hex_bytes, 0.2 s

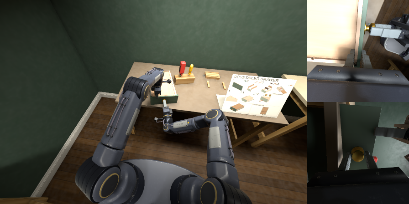R 92 734 577, -8 0 100, -15 -99 -1, 39. L 27 684 611, -1 100 0, 8 0 -100, 18. Base. Camera 1582, 0 78 63, 100 0 0

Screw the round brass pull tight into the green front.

7FC7FE7FE800800800FFC800800800800800800FFF800800800
